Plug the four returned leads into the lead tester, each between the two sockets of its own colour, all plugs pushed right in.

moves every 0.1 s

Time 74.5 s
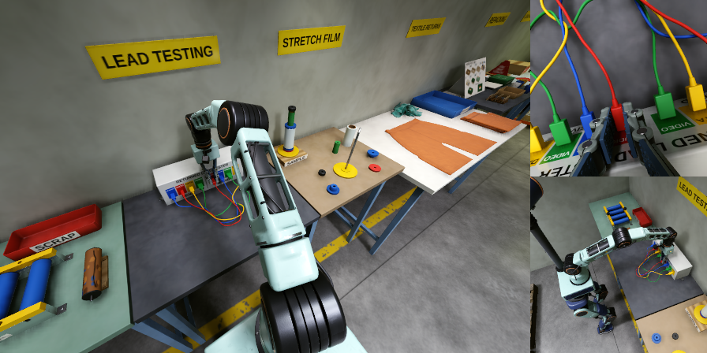C543 R441654411503600498414501448014e488551348

R502500497
hold
hold
R501500498500500500510
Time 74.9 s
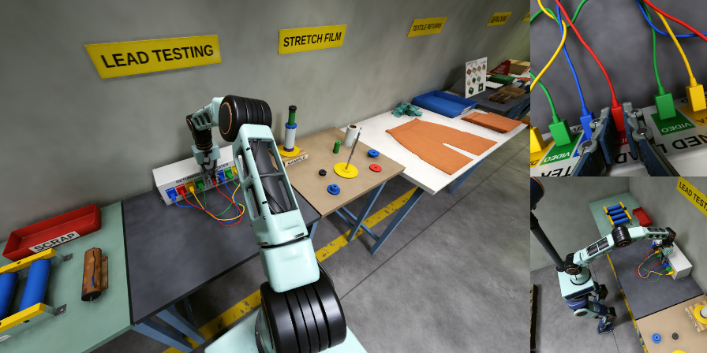C543 R442654410502600499414501448014e489549347

hold
hold
hold
hold
hold
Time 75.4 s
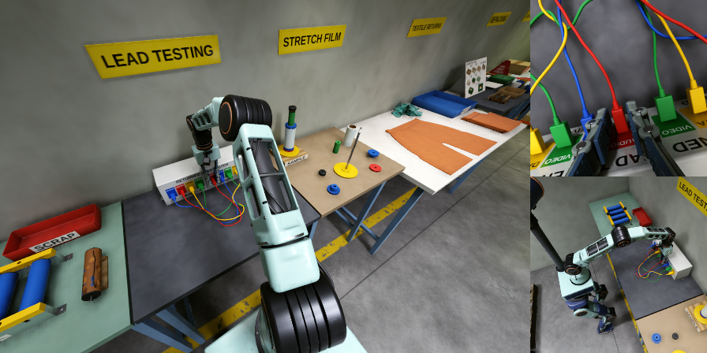C543 R442654410502600499415501448024e489548347

R501493499
R502485496
R505474489e510479490
R508467481500500500540e514470484
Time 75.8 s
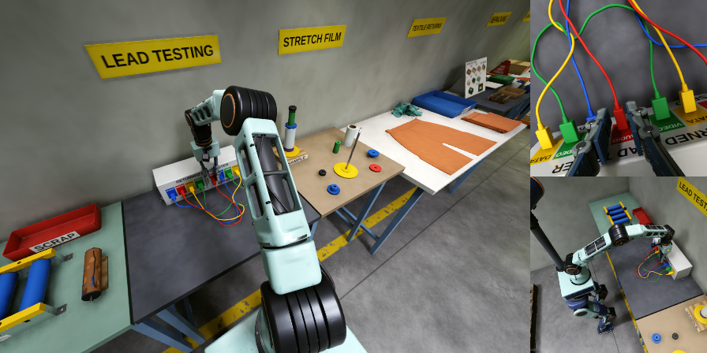C543 R443646407502600500414501448024e492544344

R511462472500500500540e515463476
R512461465500500499540e516461470
R513461462500500499540e516462467
R513464464499500500540e514466467
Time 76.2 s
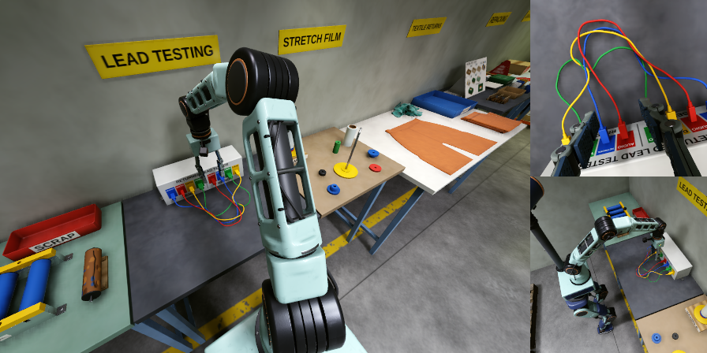C543 R449629392502600501414502448065e499527332

R510472472499500500540e510475473
R506481481499500500540
R503491490499500499540
R502497497499500499538
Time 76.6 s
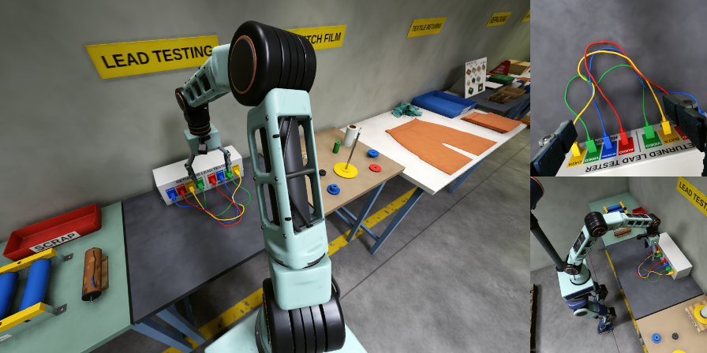C543 R451622385502600501414502448121e502518322

R500500501
hold
hold
hold
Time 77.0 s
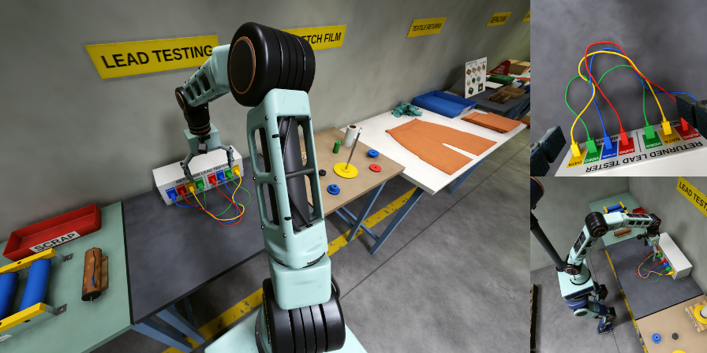C543 R451622385502600500414502448138e502519323

hold
hold
hold
hold
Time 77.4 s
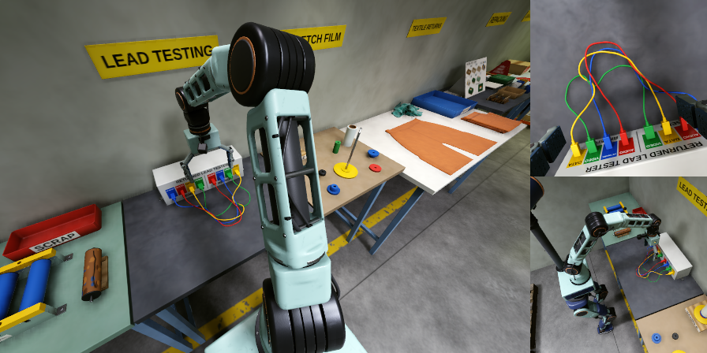C543 R451622385502600500414502448138e502519323

hold
hold
hold
hold
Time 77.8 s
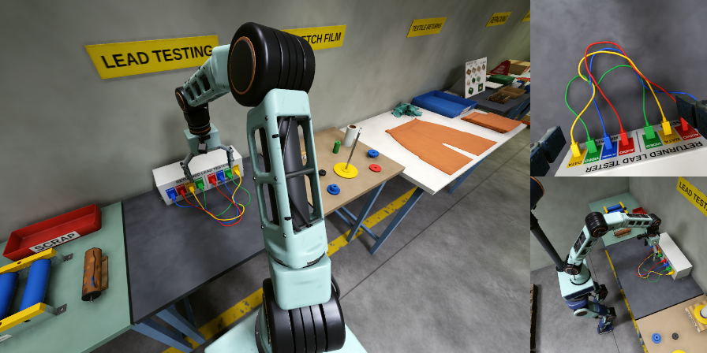C543 R451622385502600500414502448138e502519323

done
